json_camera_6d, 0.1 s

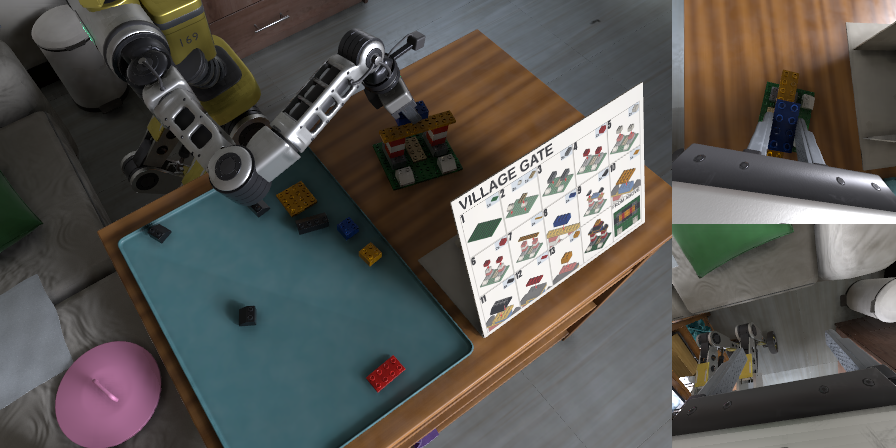R -860 -526 1334, 4 51 86, -55 -71 44, 110. L 148 -225 1067, 51 30 81, 31 81 -49, 31. Base. Camera 1735, -4 -51 -86
{"right": {"position": [-0.860, -0.526, 1.334], "rotation": [-0.831, 0.496, -0.251, -0.555, -0.706, 0.441], "gripper": 0.110}, "left": {"position": [0.148, -0.225, 1.067], "rotation": [0.803, -0.505, -0.318, 0.314, 0.811, -0.494], "gripper": 0.031}, "base": [0.000, 0.000, 0.000]}

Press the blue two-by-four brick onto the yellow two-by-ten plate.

{"right": {"position": [-0.860, -0.526, 1.334], "rotation": [-0.831, 0.496, -0.251, -0.554, -0.706, 0.440], "gripper": 0.110}, "left": {"position": [0.162, -0.225, 1.075], "rotation": [0.803, -0.505, -0.317, 0.315, 0.810, -0.494], "gripper": 0.021}, "base": [0.000, 0.000, 0.000]}
